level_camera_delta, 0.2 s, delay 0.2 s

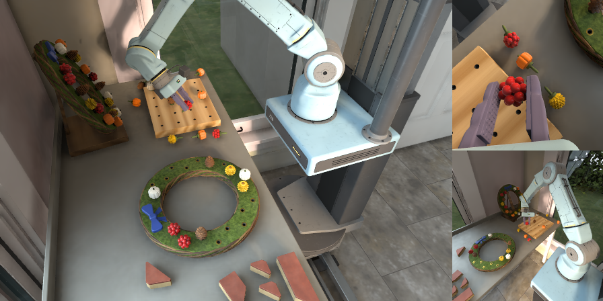R -123 606 828, 61 74 -28, -27 -14 -95, 29. Base. Camera 724, 0 69 72, 100 0 0

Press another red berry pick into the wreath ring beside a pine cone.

R521507398495516459471 B500500500
